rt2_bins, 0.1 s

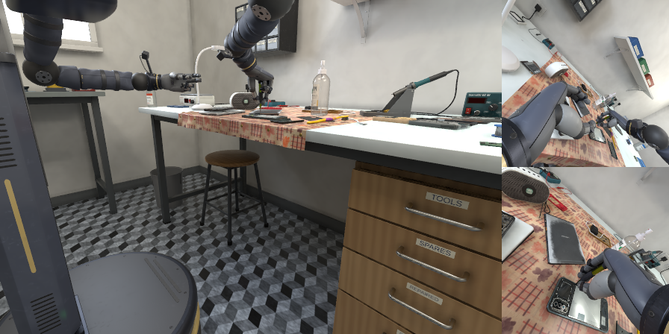R 601 -18 817, 15 3 -99, 99 6 16, 3, tips 15 37 124, 24 55 126, 5 55 125, -10 43 56, -22 41 51. L 471 230 904, 29 -96 0, -96 -29 0, 35, tips 15 -22 124, 24 -72 125, 6 -72 125, -10 -40 66, -22 -39 59. Base. Camera -69 -724 856, 63 72 -29, 75 -66 0

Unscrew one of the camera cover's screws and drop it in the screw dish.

0 128 128 128 128 128 128 255 128 126 129 128 129 128 129 129 129 128 128 128 127 129 127 128 128 128 128 128 128 163 128 128 128 128 128 128 128 128 128 128 128 128 128 128 128 128 128 128
